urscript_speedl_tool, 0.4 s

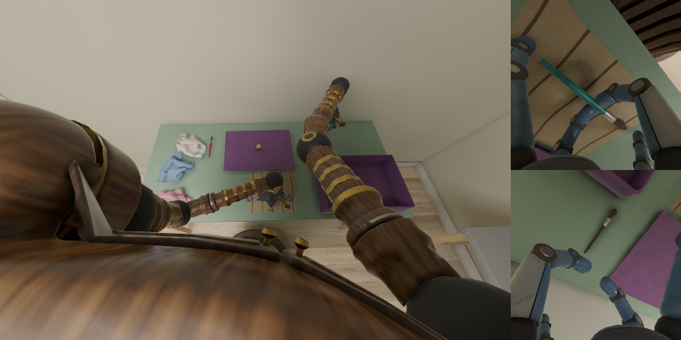R 374 795 670, 0 100 0, -97 0 23, 26, tips 0 -23 163, 146 0 157, 0 23 163, -146 0 157. L 80 959 289, 0 100 0, 0 0 -100, 7, tips 0 13 162, 121 0 174, 0 -14 162, -121 0 174. Base. Head 17 63. Camera 1784, 0 89 45, 100 0 0

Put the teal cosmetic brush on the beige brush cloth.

speedl(in_tool([0.000, 0.000, 0.000, 0.00, 0.00, 0.00]), a=5) # right
rq_move(221) # right
set_thumb([0.000, 0.000, 0.000]) # right
set_index([0.000, 0.000, 0.000]) # right
set_middle([0.000, 0.000, 0.000]) # right
set_ring([0.000, 0.000, 0.000]) # right
speedl(in_tool([0.023, 0.009, 0.020, 0.00, -0.01, -0.03]), a=5) # left
rq_move(255) # left
set_thumb([0.000, 0.000, 0.000]) # left
set_index([0.000, 0.000, 0.000]) # left
set_middle([0.000, 0.000, 0.000]) # left
set_ring([0.000, 0.000, 0.000]) # left
set_base([0.000, 0.000, 0.000])
set_head([0.00, 0.00])
